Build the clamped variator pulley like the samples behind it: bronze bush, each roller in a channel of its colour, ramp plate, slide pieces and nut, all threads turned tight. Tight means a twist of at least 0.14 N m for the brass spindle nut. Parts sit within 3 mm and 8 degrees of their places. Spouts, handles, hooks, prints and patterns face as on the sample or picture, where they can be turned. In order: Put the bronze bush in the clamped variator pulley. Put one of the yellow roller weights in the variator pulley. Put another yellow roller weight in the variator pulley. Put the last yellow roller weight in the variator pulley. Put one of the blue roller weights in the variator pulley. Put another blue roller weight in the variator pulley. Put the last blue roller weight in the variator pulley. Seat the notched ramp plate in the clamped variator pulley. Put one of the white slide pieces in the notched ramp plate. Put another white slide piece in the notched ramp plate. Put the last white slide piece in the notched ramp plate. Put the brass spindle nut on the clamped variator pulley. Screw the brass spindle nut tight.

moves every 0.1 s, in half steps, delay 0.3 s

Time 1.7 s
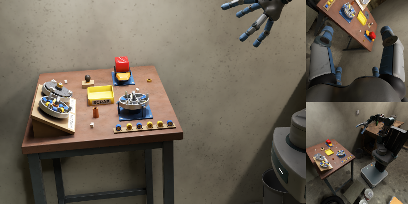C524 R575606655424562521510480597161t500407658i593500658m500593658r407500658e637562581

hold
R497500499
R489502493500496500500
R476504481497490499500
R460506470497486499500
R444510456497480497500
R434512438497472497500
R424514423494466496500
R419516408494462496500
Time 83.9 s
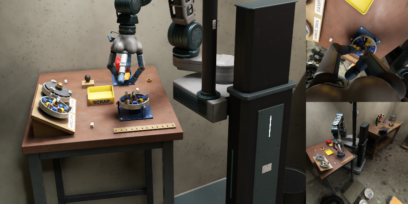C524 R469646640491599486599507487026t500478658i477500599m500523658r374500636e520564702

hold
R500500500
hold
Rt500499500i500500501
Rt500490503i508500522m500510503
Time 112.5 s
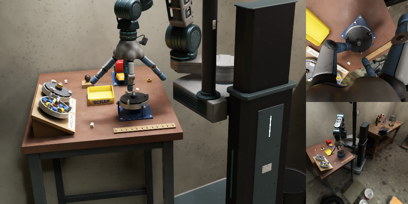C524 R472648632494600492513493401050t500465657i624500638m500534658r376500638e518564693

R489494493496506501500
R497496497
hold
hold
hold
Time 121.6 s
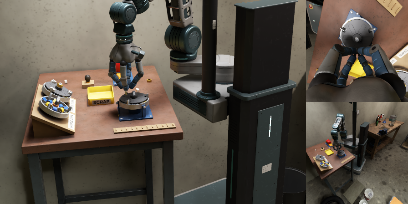C524 R471655645500600500401500511016t500483657i516500657m500518657r483500657e518563693

R500500500500494500500i495501497r505501498
R500504500499482498500
R500506500499480498500
R500504500500490500500
R502504499
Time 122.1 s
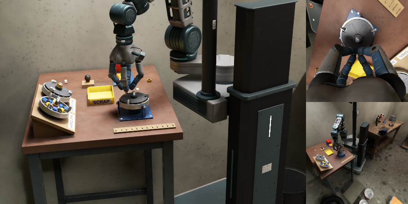C524 R471656645500600500400500505015t500483657i517500657m500518657r483500657e517564693

R501504502
R499504503
R499506503
R500508500
R500508500
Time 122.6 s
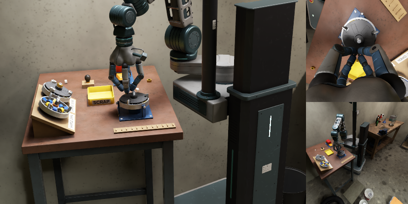C524 R471657645500600500400500500015t500483657i517500657m500518657r483500657e517564693

R500506500
R500504500
R500504500
hold
hold
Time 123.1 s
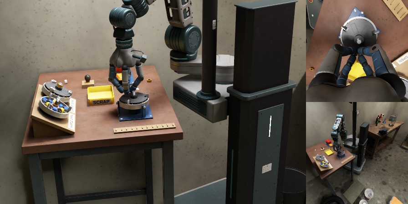C524 R471659645500600500400500501015t500483657i516500657m500518657r483500657e516564692

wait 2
Ri495501498m499494497r506501497
R499498503
hold
R500500500
R500502500
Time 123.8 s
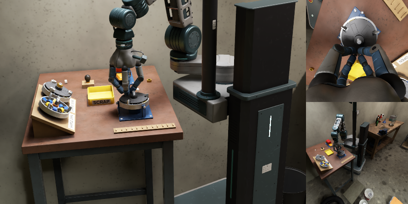C524 R471659645500600500400500500015t500483657i517500657m500517657r483500657e516564692

hold
hold
hold
Rt500502500i497500499m500497499r503500499
Rt500499500i499500500m500499500r499500500
Rt500498500i502500500m500502500r498500500
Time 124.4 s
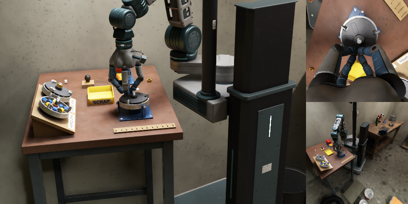C524 R471659645500600500400500501015t500483657i517500657m500517657r483500657e516564692

hold
hold
hold
R500498500i501500500
R499494498t500499500r499500500
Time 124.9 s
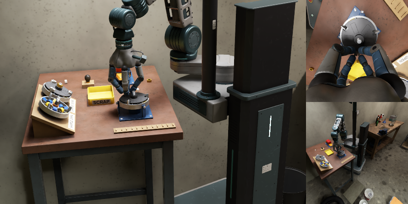C524 R471659645500600500400500501019t500481657i519500657m500519657r481500657e516564692

R499488498i501500500
R500486500t500499500i501500500m500501500r499500500
R501488502m500501501
R497490503
R496492506
R494496508
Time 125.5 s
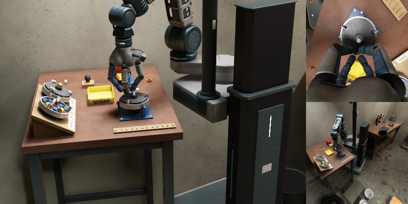C524 R471657645500600500400500501021t500480657i520500657m500520657r480500657e517564693

R496498508
hold
hold
R500500500
hold
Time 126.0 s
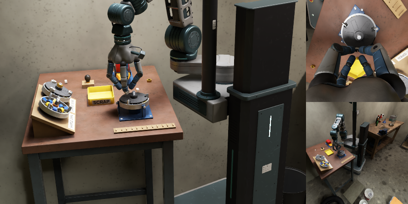C524 R469656646500600500400500501022t500480657i520500657m500520658r480500657e517564694

Rt500505500i495500500m500495500r504500500
hold
Rt500505500i495500500m500495500
Rt500505500i495500500m500495500r504500500
R500502500t500505500i495500500m500495500r504500500
Rt500505500i495500500m500494500r504500501
R500504500t500505500i495500500m500494500r504500501
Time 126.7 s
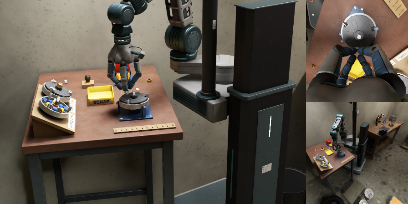C524 R469656646500600500400500501010t500486657i515500657m500515658r484500657e517564694

R500506500t500506500i494500500m500494500r505500500
R500508500i493500499m500494499r507500499
R501508502t500504498i495500498m500494497r505500498
R501510502t500508496i489500494m500488494r511500495
R500510500
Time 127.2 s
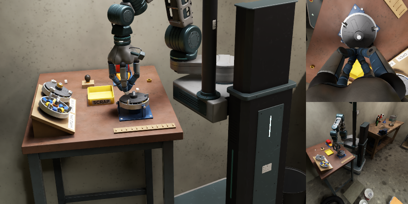C524 R469657646500600500400500501002t500490659i512500659m500511660r487500659e517564693

R500508500t500508496
R500508500
hold
R501508502
hold
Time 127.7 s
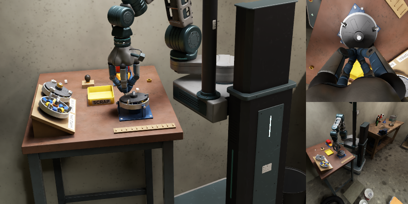C524 R469658646500600500400500501000t500491659i511500659m500510659r489500659e516564693

hold
R500498500502500499500t500506497i491500496m500491495r508500496
R501486504t500499498i499500497m500499497r501500497
R505482521498506505500t500489499i507500498m500508498r493500498
R511484543491514510500t500487500i510500499m500511499r490500499
R517496566486524514500t500491500r492500500
